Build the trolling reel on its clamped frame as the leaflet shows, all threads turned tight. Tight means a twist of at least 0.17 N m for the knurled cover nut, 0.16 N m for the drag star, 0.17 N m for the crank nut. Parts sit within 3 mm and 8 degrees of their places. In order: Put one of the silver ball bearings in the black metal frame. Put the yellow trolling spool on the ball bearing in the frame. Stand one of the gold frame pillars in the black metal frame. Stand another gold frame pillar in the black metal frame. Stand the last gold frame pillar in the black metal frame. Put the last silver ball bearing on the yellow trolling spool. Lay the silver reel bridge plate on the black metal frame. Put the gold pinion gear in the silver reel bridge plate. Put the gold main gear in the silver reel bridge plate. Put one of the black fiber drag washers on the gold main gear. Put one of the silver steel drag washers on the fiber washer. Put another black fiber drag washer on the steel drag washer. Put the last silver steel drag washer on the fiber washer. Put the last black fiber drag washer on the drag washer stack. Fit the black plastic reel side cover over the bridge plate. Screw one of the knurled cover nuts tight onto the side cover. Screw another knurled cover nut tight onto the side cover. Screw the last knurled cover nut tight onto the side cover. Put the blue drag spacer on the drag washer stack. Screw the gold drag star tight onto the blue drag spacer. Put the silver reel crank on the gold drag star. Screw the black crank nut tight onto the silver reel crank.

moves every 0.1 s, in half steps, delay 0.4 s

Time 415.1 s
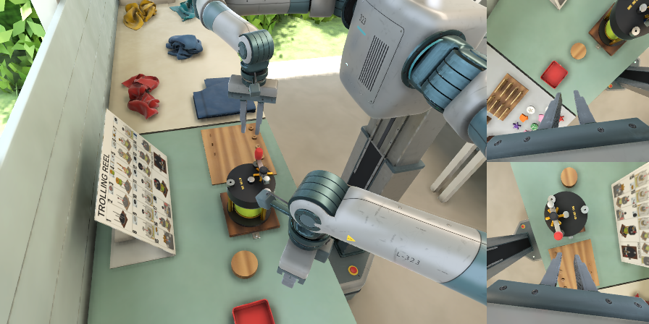C548 R504649426500600499401500516031e474584509 L525650311500600500544500590031e600569272

R457502628
R465500610
R471500590
R479498565
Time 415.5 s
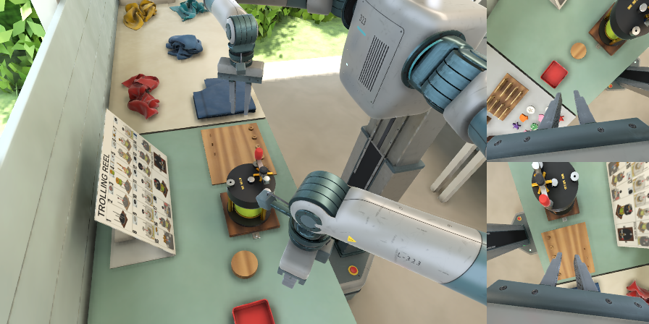C548 R496650450500600499401500516031e482583537 L525650311500600500544500590031e600569272

R487498544
hold
R498498513
hold
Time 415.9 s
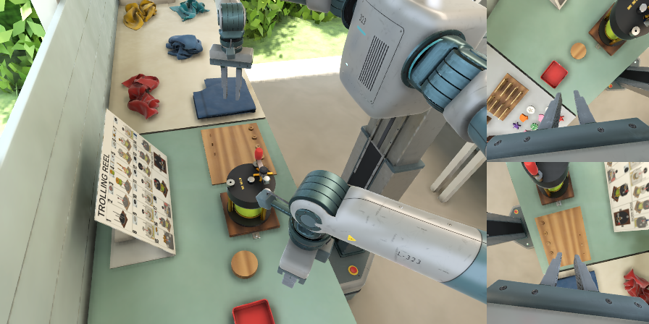C548 R490650467500600499401500516031e491583553 L525650311500600500544500590031e600569272

hold
hold
hold
hold
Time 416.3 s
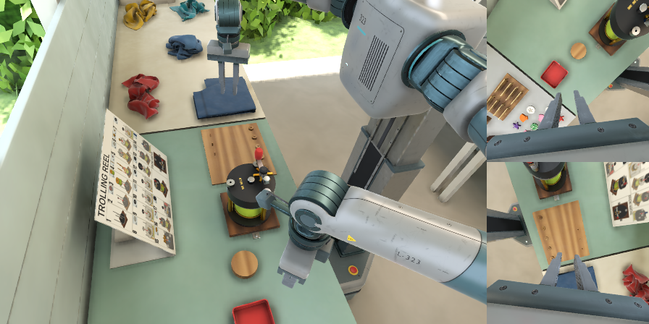C548 R488650471500600500401500516031e492582556 L525650311500600500544500590031e600569272

hold
hold
hold
hold
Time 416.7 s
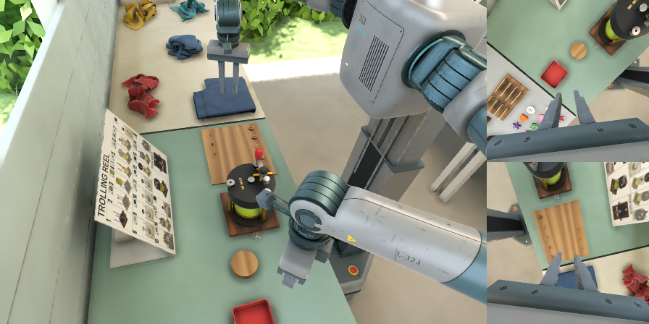C548 R488650471500600500401500516031e492582556 L525650311500600500544500590031e600569272

hold
hold
hold
hold
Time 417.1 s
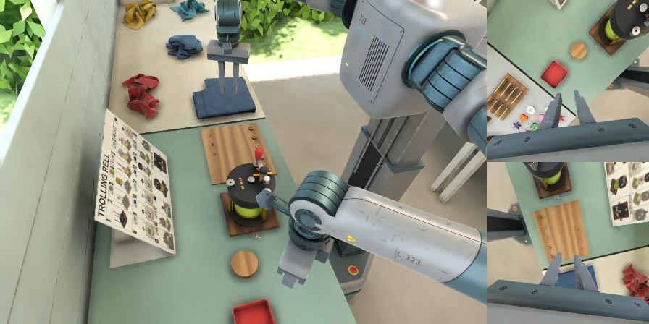C548 R488650471500600500401500516031e492582556 L525650311500600500544500590031e600569272

done
